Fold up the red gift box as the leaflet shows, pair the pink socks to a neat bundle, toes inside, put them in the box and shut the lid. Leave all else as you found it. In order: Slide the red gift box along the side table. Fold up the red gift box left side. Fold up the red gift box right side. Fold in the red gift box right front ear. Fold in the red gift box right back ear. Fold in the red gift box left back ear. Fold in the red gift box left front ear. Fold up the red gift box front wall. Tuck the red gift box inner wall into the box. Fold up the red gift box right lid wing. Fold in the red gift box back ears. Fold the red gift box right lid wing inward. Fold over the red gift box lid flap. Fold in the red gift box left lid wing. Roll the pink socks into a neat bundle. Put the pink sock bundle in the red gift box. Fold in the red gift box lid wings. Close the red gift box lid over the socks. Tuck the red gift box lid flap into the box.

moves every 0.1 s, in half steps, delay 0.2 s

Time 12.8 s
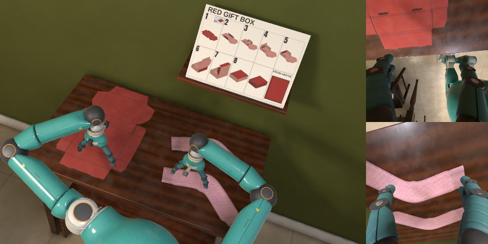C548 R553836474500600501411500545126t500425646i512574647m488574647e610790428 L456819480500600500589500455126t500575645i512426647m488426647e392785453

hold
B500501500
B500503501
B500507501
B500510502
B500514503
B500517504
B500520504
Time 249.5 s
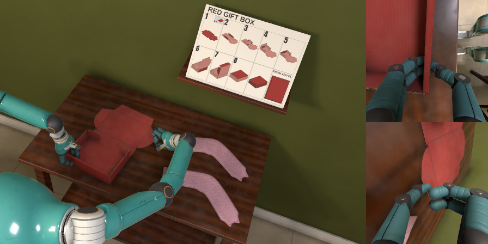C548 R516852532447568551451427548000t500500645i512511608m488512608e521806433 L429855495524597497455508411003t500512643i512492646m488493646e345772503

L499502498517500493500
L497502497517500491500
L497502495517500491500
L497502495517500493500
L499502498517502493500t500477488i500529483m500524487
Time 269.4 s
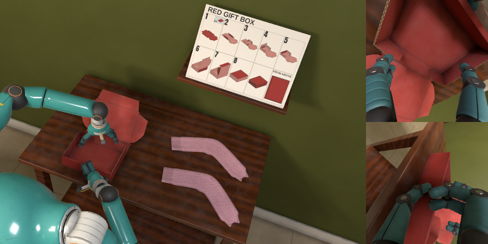C548 R445852483450547573474412538000t500500646i512511608m488511608e506847376 L456840511496599513404500473126t500576645i512426646m488426647e385764497

L511502512504528499500
L513500512504526499500
L512500514504526499500e502496499
L512500516504528499500e502496499
L513500519504528499500
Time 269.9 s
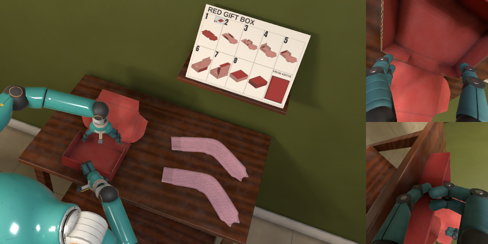C548 R445852483450547573474412539000t500500646i512511608m488511608e506847376 L459839515501598518400501498126t500576645i512426646m488426647e385765497

L513502519504526499500
L515504521504526499500
L514500523504526499500
L515502526504528499500
L516512530505526497500
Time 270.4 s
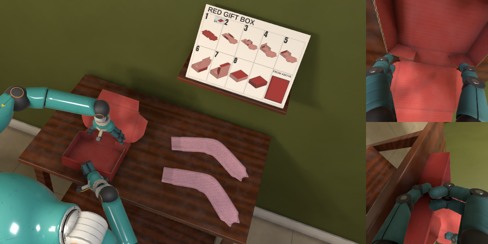C548 R445852483450547573474412539000t500500646i512511608m488511608e506847376 L463840520507597521403501526126t500576645i512426646m488426647e386766497

L517524534506524495500
L515528532503518497500
L512524522503512497500
L505514512502506499500
hold
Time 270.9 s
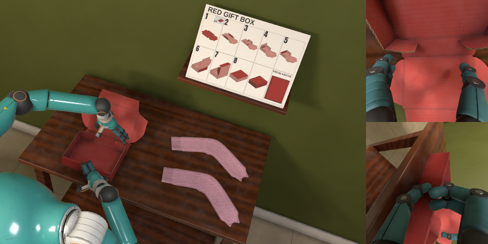C548 R445852483450547573474412539000t500500646i512511608m488511608e506847376 L467844528514596522410502544126t500576645i512426646m488426647e388771496

L500502500
hold
hold
L495500503500496500500
L490500505502492499500
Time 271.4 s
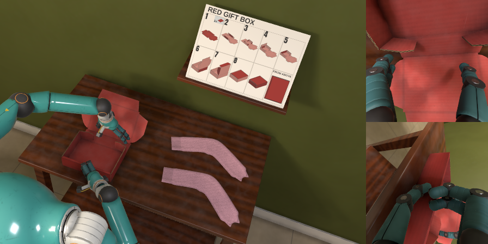C548 R445852483450547573474412539000t500500646i512511608m488511608e506847376 L468845529515596523412502547126t500576645i512426646m488426647e389772496

L485502508502488499500
L483504507502484499500
L481508507502482499500
L483510507502482499500e493494502
L488512507502482499500
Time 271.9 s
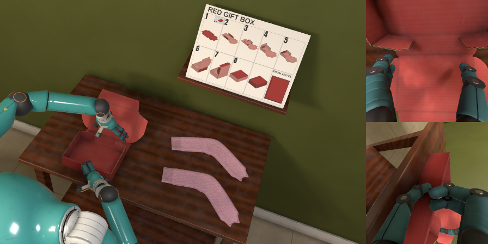C548 R445852483450547573474412539000t500500646i512511608m488511608e506847376 L465846531513596526408502539126t500576645i512426646m488426647e387772497

L491512503502484499500
L492522500502490499500
L490528497505494497500
L489528488505498497500
L489524480504500499500
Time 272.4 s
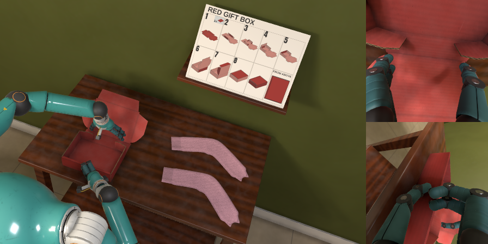C548 R445852483450547573474412539000t500500646i512511608m488511608e506847376 L462849532511595530403503525126t500576645i512426646m488426647e385772497

L492516472504500499500
L491510466
L490506465502500499500
L489506467t500499501
L490506465502500501500e495488503
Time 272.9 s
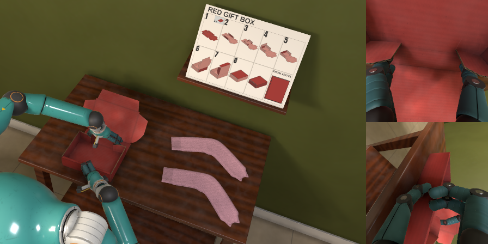C548 R445852483450547573474412539000t500500646i512511608m488511608e506847376 L459855526512593534403504524126t500576645i512426646m488426647e382773498

L490504465502500501500
L492502472
Rt500500499 L493502481
L497502491500500500500
Lt500501499
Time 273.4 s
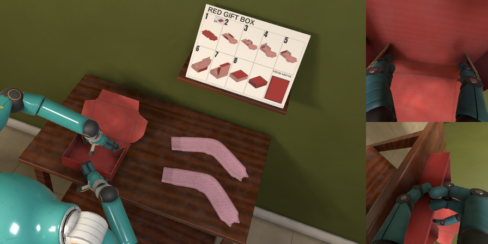C548 R445852483450547573474412539000t500500646i512511608m488511608e506847376 L456856518512593535403503524126t500574646i512426646m488426647e380771499

Li500500501
hold
hold
hold
Rt500500501
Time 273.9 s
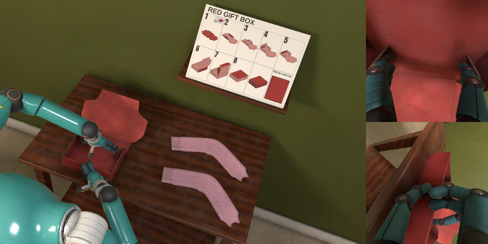C548 R445852483450547573474412539000t500500645i512511608m488511608e506847376 L456856517512593535403504524126t500575646i512426647m488426647e380771499

L501502498
L500510500i500500499
L498520499501500502500
L498520499
L500516500i500499499
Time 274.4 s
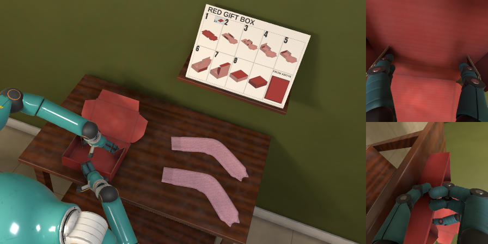C548 R445852483450547573474412538000t500500646i512511608m488511608e506847376 L456857516512593535403503524126t500575645i512427647m488426647e380772499

L501518498t500501500
L501518498
L501520498
hold
L498520499i500499500
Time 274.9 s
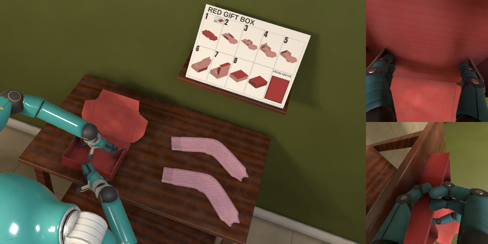C548 R444852482450547573474412538000t500500646i512511608m488511608e506847376 L456859517513592536403504524126t500576645i512426646m488426647e380773499

Lt500499500
Li500499501
hold
hold
Lt500498501i500501501
R506496495497502503500
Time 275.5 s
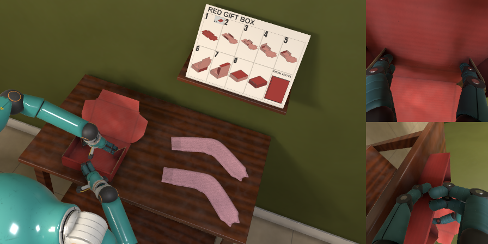C548 R444852482450547573474412539000t500500646i512511608m488511608e506847376 L456859517512592536403504524126t500576645i512425646m488426647e380773499

R512490483493504508500 Li500502501
R522484469487504515500
R534478458481506521500 Lt500498501i500503500
R544478459476508524500e527476460
R554480468475510526500 Lt500497501i500504500
